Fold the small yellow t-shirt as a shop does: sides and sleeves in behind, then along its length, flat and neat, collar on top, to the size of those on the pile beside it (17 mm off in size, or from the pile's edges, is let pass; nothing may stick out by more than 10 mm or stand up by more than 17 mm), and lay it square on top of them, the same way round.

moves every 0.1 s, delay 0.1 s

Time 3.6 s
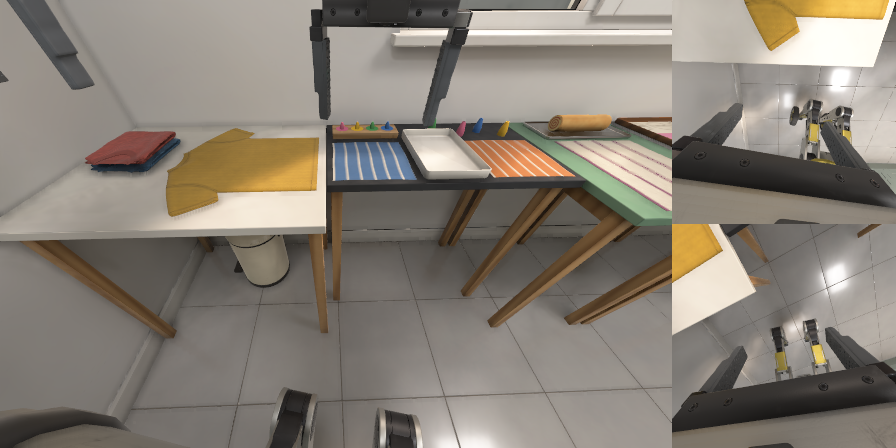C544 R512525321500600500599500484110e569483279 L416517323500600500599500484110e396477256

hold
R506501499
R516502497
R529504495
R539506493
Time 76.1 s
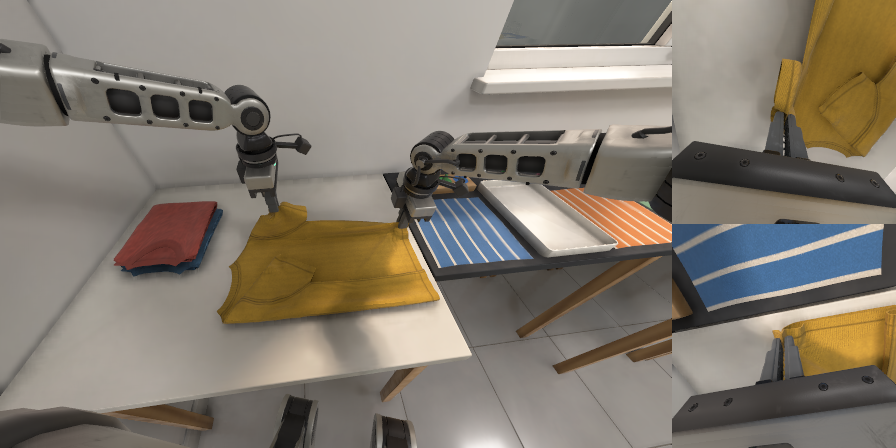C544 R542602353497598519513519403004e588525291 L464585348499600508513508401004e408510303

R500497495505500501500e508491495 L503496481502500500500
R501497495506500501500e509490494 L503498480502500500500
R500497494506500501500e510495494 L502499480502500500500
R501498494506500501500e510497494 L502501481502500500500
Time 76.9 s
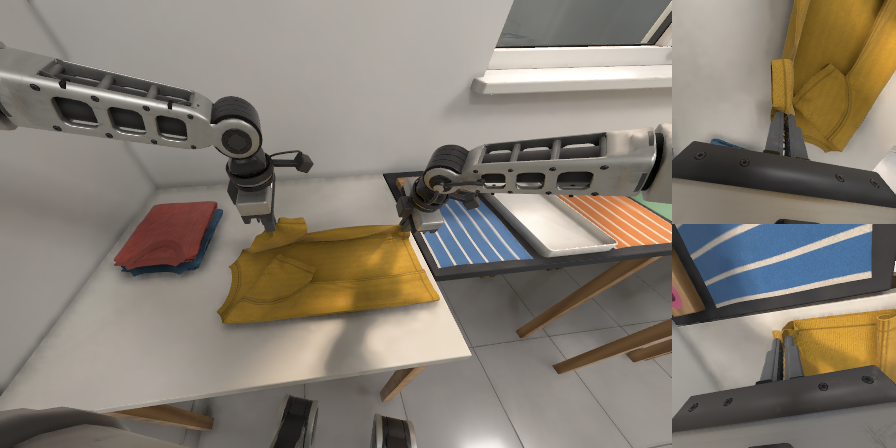C544 R542600349496593535512536407004e596521286 L466585331498599515512515402004e403508298

R501501494506500501500 L502507483502500500500
R501501495506500501500 L502508484502500500500
R500501495506500501500 L502509485502500501500
R501502495506500501500 L502510486503500501500
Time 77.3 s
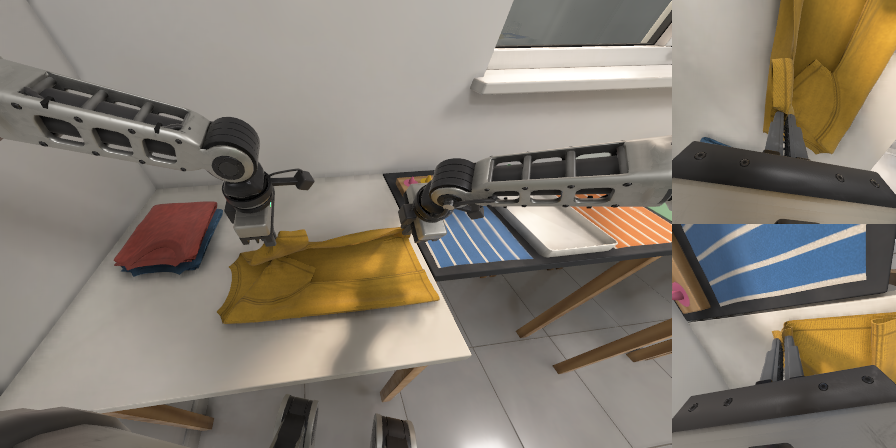C544 R543600346494590544512544411004e599521284 L467588325498598519513519403004e403509298

R501503495506500501500 L502511487
R500502495506500500500 L501511488502500500500
R501502496505500500500 L501511489503500500500e499511503
R501503496505500501500 L501512490e500513504
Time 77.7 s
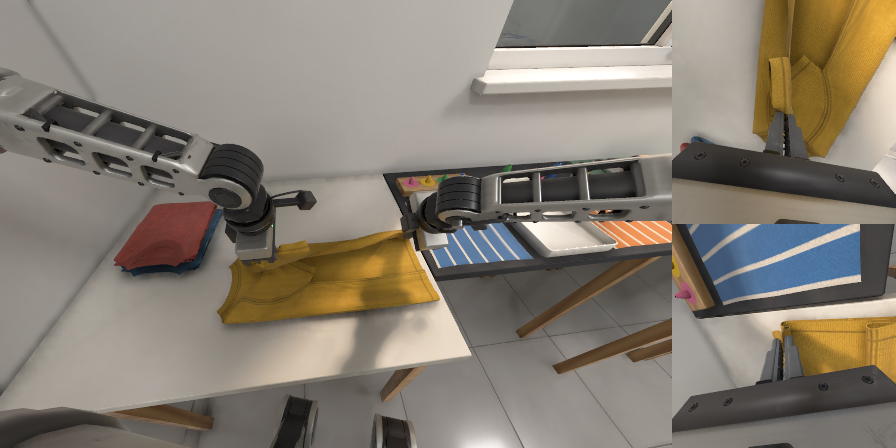C544 R543601344494585552511552415004e602523282 L468592319497597523512523403004e403511300

R500503496505500501500 L501512492502500500500
R500503497505500501500 L501511493503500501500
R501502498505500501500e504504497 L501511493
R500502497505500501500 L501510495502500500500
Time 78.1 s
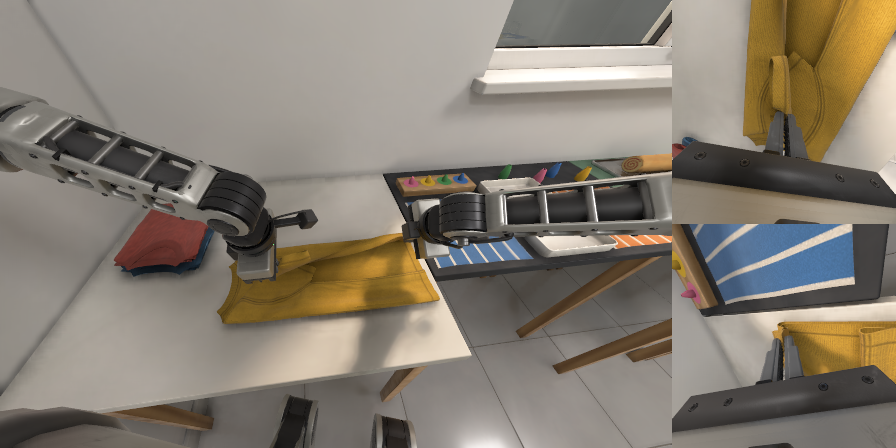C544 R543602343492581558510558419004e604525280 L468598316496596526512527404004e405515302

R500502497505500500500 L500510495
R500503498504500500500 L500509496502501500500
R500502499504500500500 L501508497
L501505499501500500500
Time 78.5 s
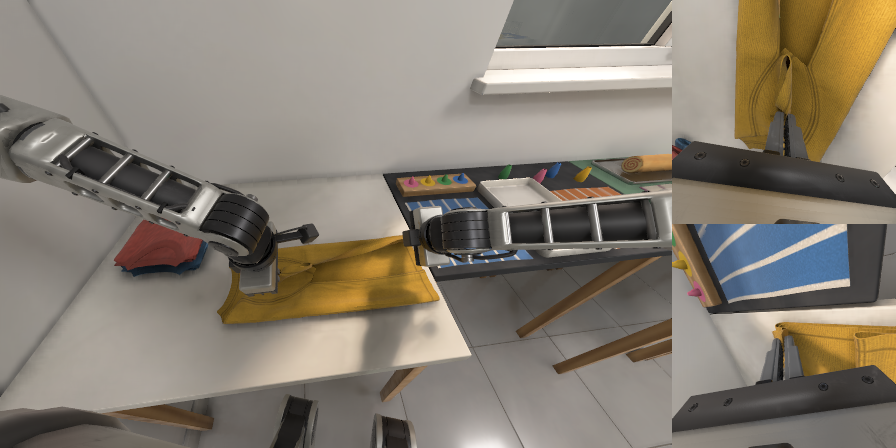C544 R543603342492577563510564423004e606528279 L468602314497596529512529405004e406517303

L500502500
hold
hold
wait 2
R500500499497500500526 L500500499499500500540
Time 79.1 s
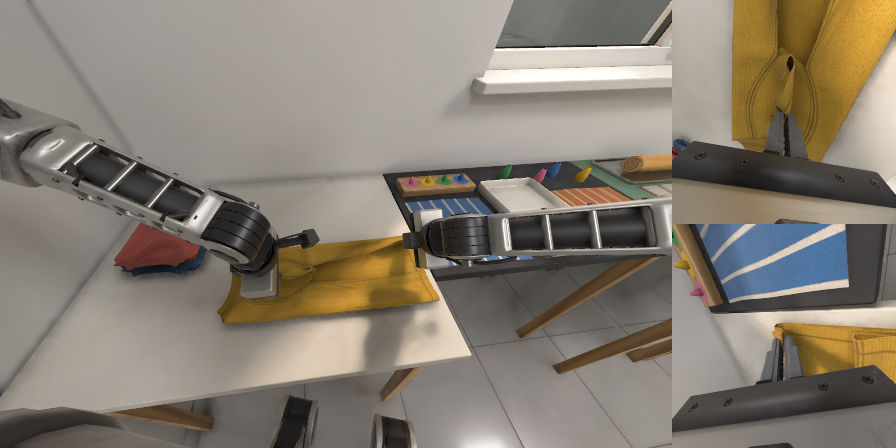C544 R543603342492576564510564424004e606528279 L468603313497596529512529405004e406518304

R501500499494500500500 L501500499498500500540
R501500499492500499500 L501499499497500500535
R500500498491500499500 L501499498496500500500
R500500498490500499500 L501500498496500499500
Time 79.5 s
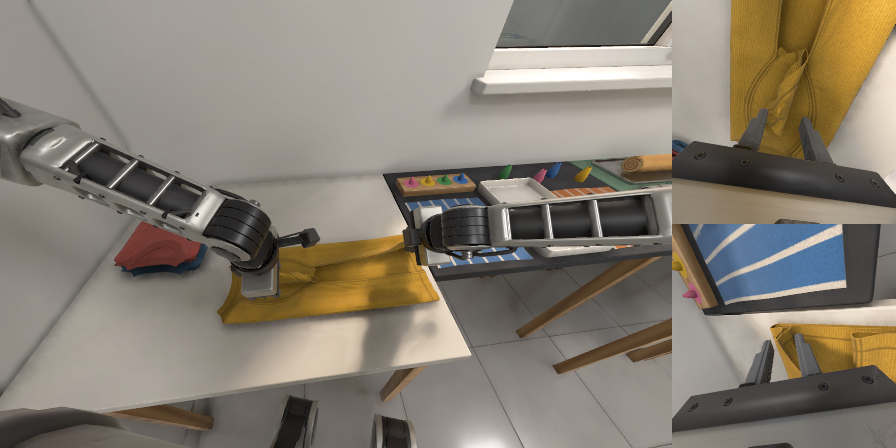C544 R543603341493582557510557419030e604525280 L469602313497597526512526404045e406517303

R500500498490500499500 L502500498496500499500
R500500498491500499500 L502500498497500500500
R501500498493500499500e493492504 L501500498497500500500
R500500499496500499500
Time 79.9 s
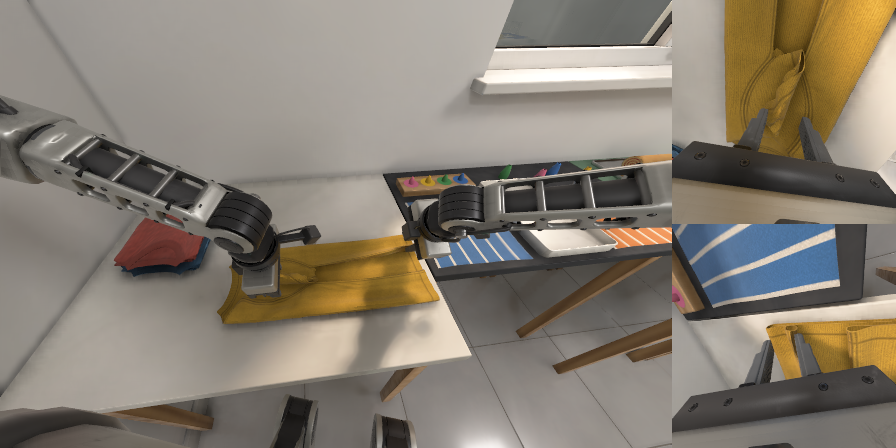C544 R543603340494589545511545412030e601521282 L469602312497598521512521403045e406517303

hold
hold
hold
hold
R501500500497500500511 L501499501498500500525
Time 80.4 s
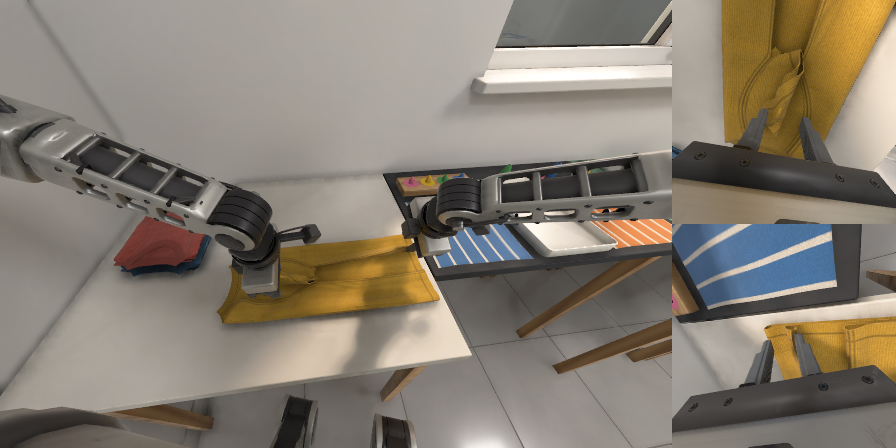C544 R543603340495590543512543411030e601520282 L469602312498598520512520403045e406517303

R501500499495500499500 L502499503496500499500
R500500500493500499500 L503499504495500499500
R499500499492500499500 L503500504495500499500
R499500499491500499500 L503500504494500499500
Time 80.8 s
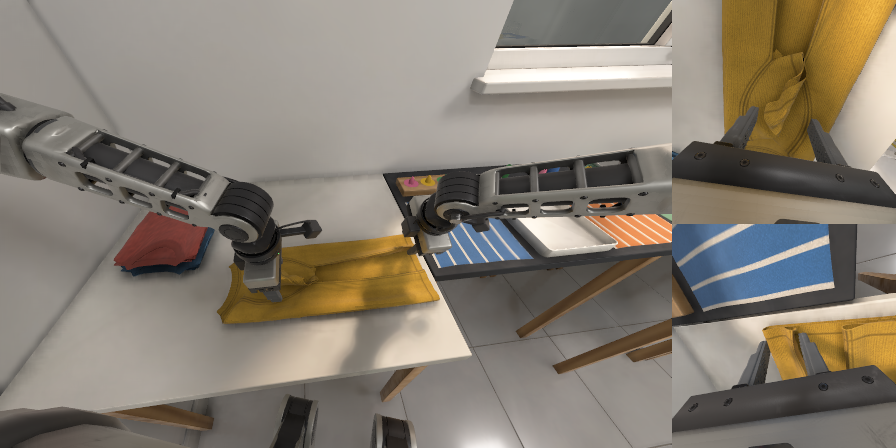C544 R544603340496593536512536407041e599520284 L470602313498599514513514402070e406517303

R500500498491500499500 L502500504493500499500
R500500498490500499500 L502500503493500499500
R501500498489500499500 L502500502493500499500
R501501498489500499500 L502501501493500499500
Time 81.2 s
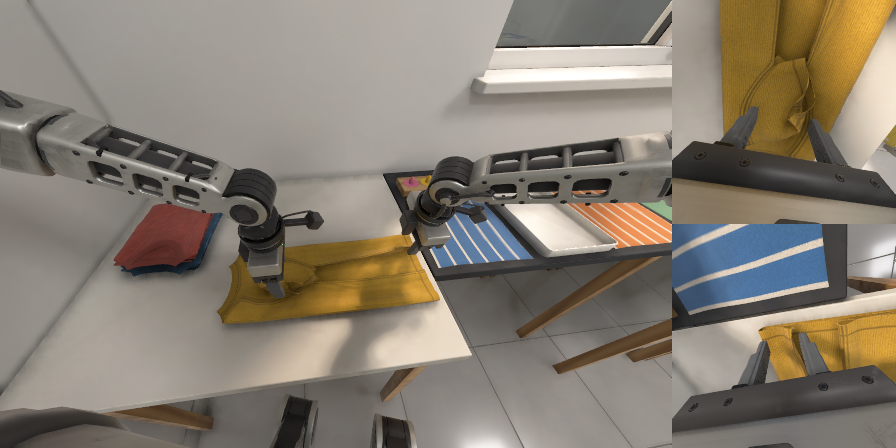C544 R543603339497598522512522403041e596520286 L471602314500600504513504401070e406518303

R500501497488500498500 L502503500493500499500
R500501496489500498500 L501505500494500499500e503501502
R500500496490500499500 L501506501494500500500
R501501496489500499500 L501505500494500500500
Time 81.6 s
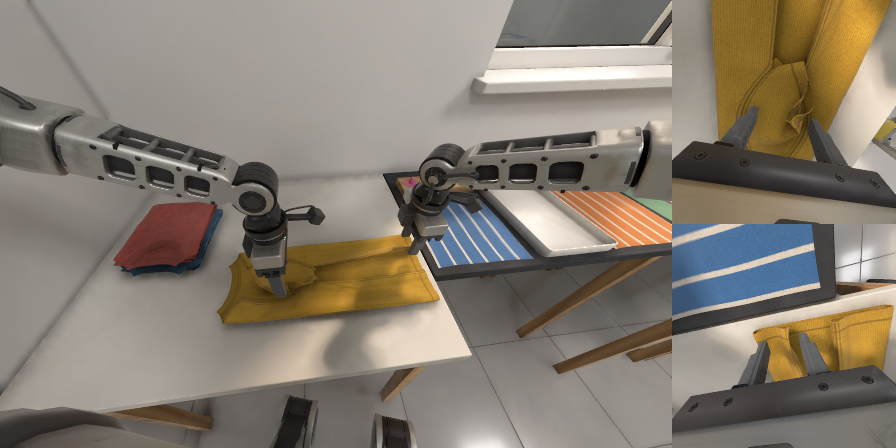C544 R544604338499600505513505401041e592522288 L472603315501600494513494401070e407519305

R500501495489500499500 L501504499495500499500
R500501494492500499500 L500502497
R501501493495500499500 L500501495
R502501491 L501500492
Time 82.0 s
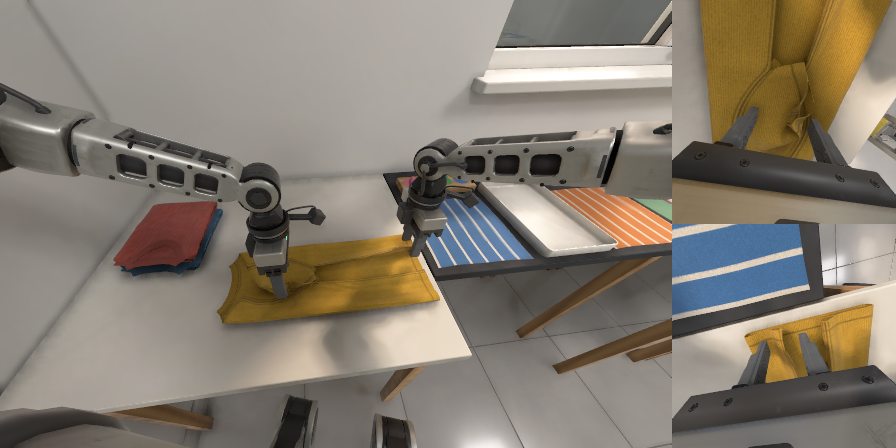C544 R544604336501600492513492401041e589524290 L472605314502599488513488402070e407520305

R502502490499500500500 L501500488
R502501488 L502499486
R501501487 L502500486
R501501487 L502500487
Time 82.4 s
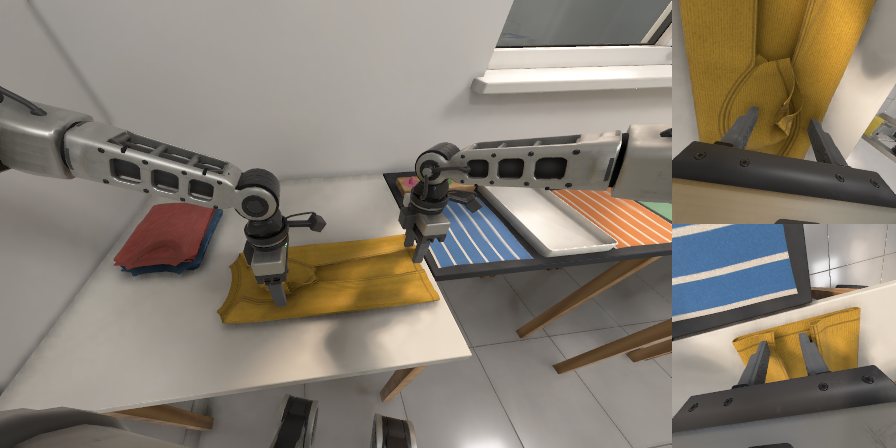C544 R545604331501600490513490401041e592523289 L473605309502599489513488401070e407520305

R502501487e507494495 L501500487
R502500488 L501499486
R502501489 L501499486
R501501491 L502498487
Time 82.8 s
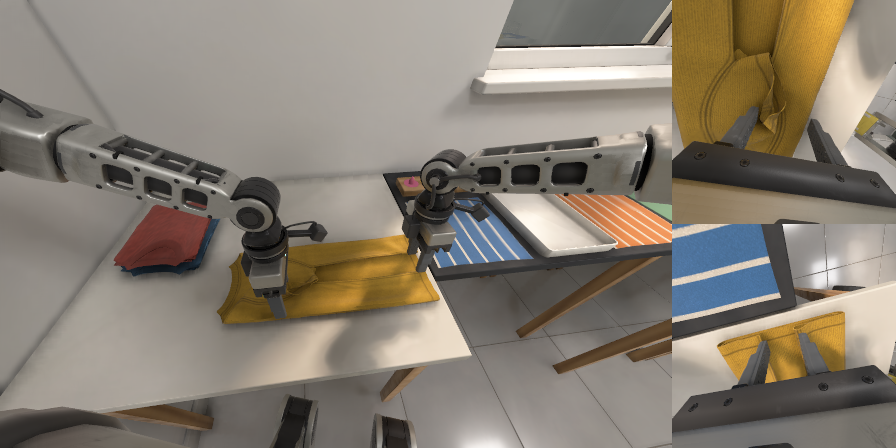C544 R545605325501600490513490401041e595521287 L473605303502599489513488401070e407520305

R501500493 L502498487
R501499496500499500500 L502497489
R500499498500498500500 L501497492
R500497500500497500500 L501496496500498501500
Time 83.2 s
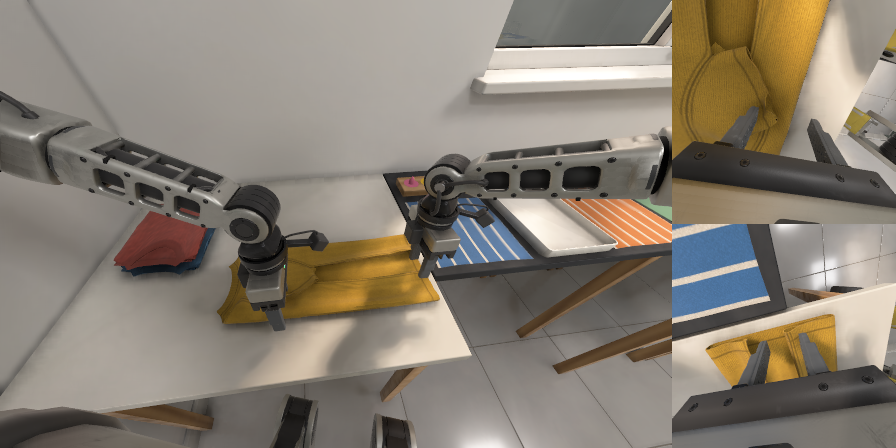C544 R546605323501600490514490401041e596521286 L474604298502599489513489401070e407519305

R500493501500496500500 L502494499500496501500e504494501
R500490503500495501500 L504492500500495501500e504492501
R500488504500495501500 L506490501500495500500
R500486504500495500500 L508488501500495500500
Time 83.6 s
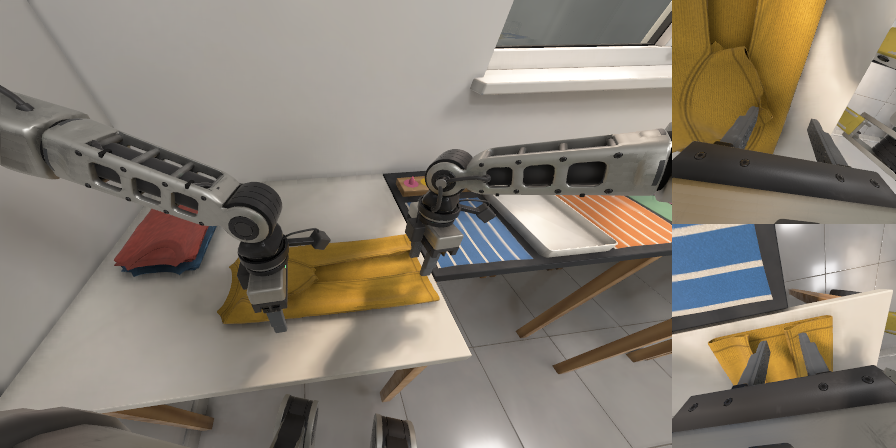C544 R546602324501600490520490402041e596519285 L475601297501599489518489402070e409517305

R499484505500495500500 L508486501500495501500
R499483505499496500500 L509485501500495501500
R500484506499496501500 L510485502501495500500
R500485506500496501500 L509485501501496500500
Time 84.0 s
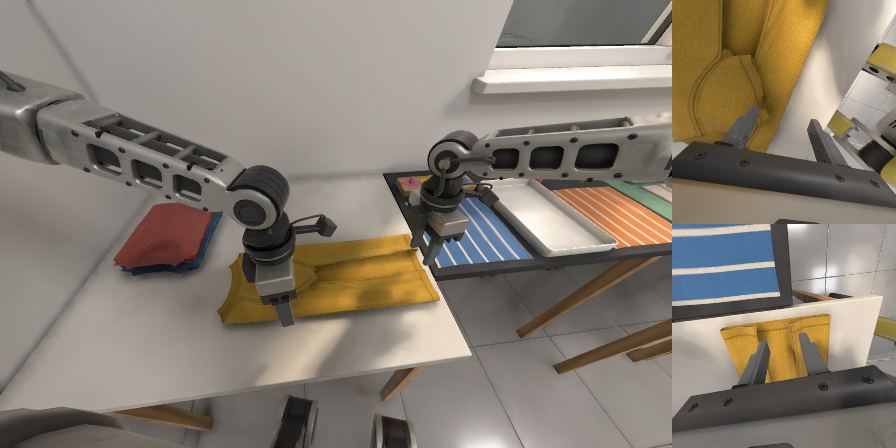C544 R545595326501599490526490404041e595517285 L479594298502599489526489404070e411513306

R500485506500497500500 L509485501500497501500
R499486506500497500500 L509487501500497501500
R499489506500497500500 L508489501500497500500
R500493503 L504493501500498500500
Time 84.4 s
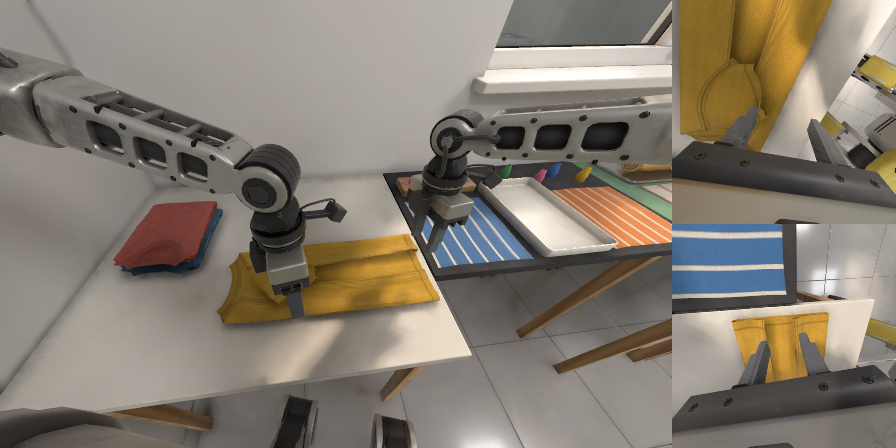C544 R545589328501599490531490406041e595515285 L483589298501599490531490405070e414510306

R500497501
hold
hold
R500500503500497501500 L507500501501497500470
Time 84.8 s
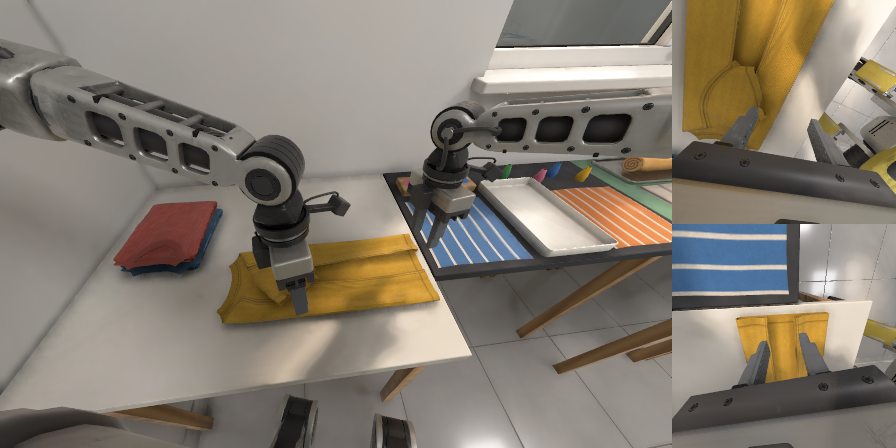C544 R545587329501599490532490406041e594514285 L484587299501600490532490406070e414510306

R500500505500493501500 L513499502501493500500
R499501507499491501500 L517499502501491500500e518492505
R499501507499490501500 L518499502501490500500e520492505
R499500508500489501500 L520499503502489501500e521497507
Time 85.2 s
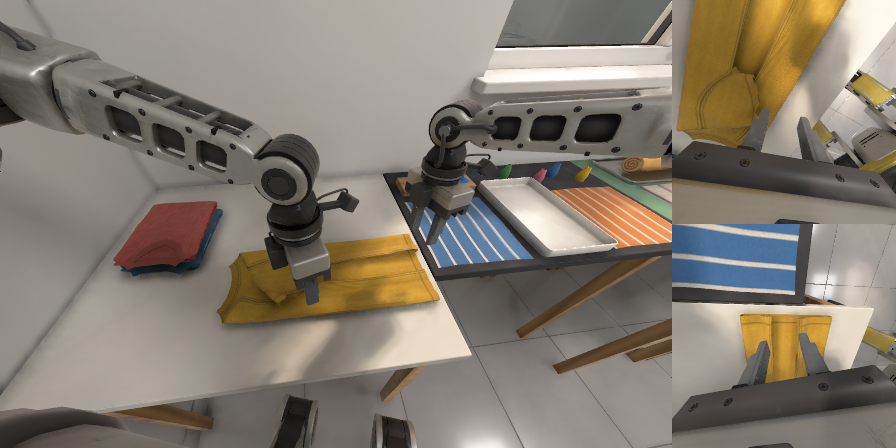C544 R545587332501599489543490410041e593516287 L490587300502600492543492410040e421508308

R499500508500489501500 L521499503502489501500e522499507
R499500509499488501500 L522499503502488500500e523496505
R499500509499487502500 L523499504502487500500e523495504
R499500509500486502500 L524499504502486500500e525496503
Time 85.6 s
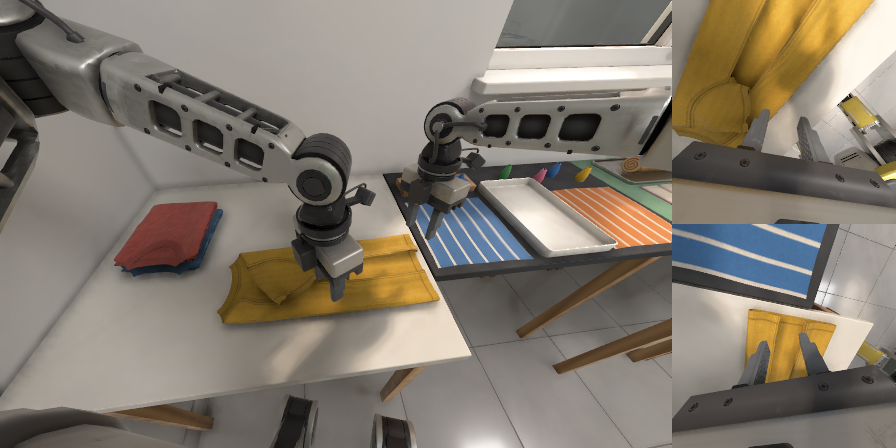C544 R545588335501599488559490420041e590517288 L500587301502600495559495419040e431507311

R499500509500486502500 L524499504502486500500e525495502
R499500508499486501500 L524499504502485500500e525497502
R499500508499485501500 L524499504502485501500e526497501
R499500508499484502500 L524500503502484501500
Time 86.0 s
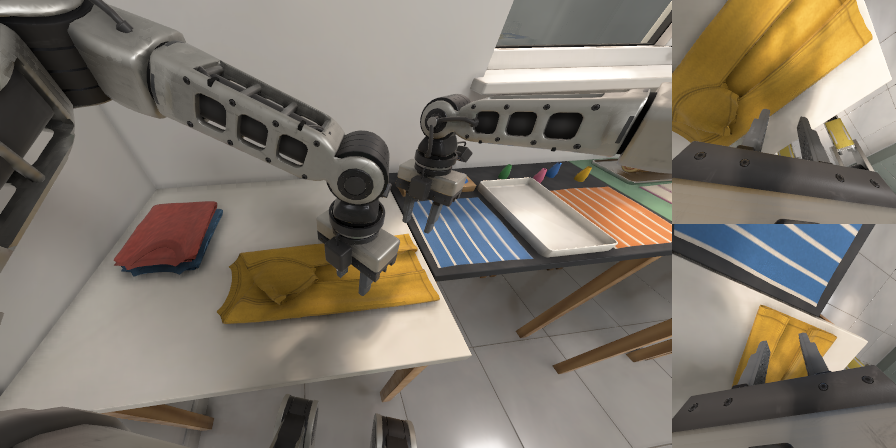C544 R544587339501599488575491435041e588519290 L510586303502600499575498434040e442505312

R499500507499484502500 L524500503503484500500
R499500506499484502500 L524500504503484500500
R499500506500484502500 L523500505503484500500
R499500505500483502500 L522500504502483501500
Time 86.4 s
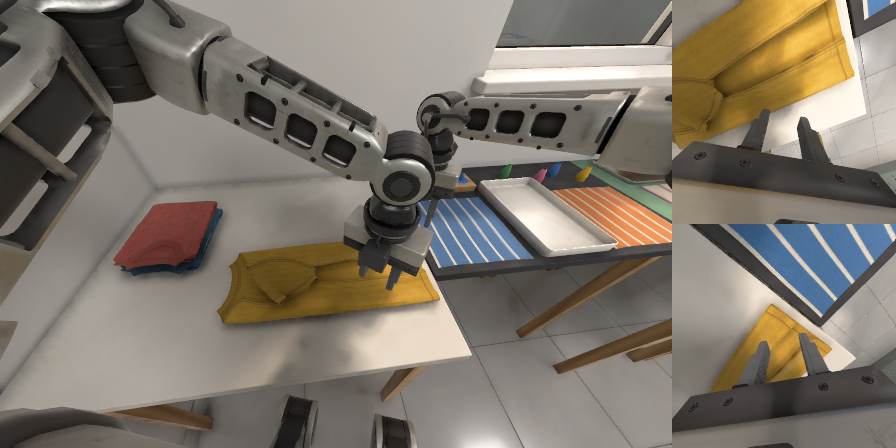C544 R544587342501599487589493455041e585521292 L520586304501600503589501454040e453504311

R499500503499483502500 L521500503502483500500
R500501502499486501500 L521501503502486500500
R499503502500489501500 L520503504501489500500
R499504502500490502500 L520505504501490499500e520503496
